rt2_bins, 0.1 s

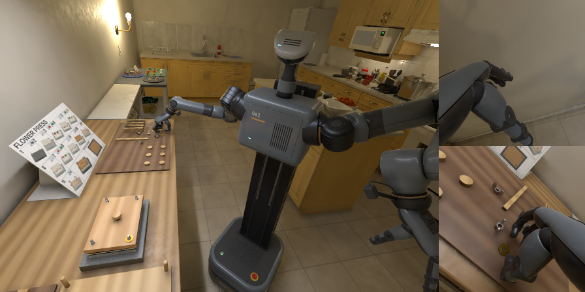R 52 -725 891, 0 0 -100, 80 -59 0, 19, tips 17 21 107, 26 70 108, 6 44 75, -13 40 67. L 379 443 1116, -1 0 -100, -50 -87 1, 96, tips 17 13 122, 29 -106 123, 6 -107 125, -18 -107 121. Camera 839 223 1548, -72 -45 -53, -57 82 8

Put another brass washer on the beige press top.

0 128 128 123 128 128 128 204 128 128 128 128 128 128 128 128 128 128 128 128 128 128 128 128 128 128 0 128 128 128 128 128 128 128 128 128 128 128 128
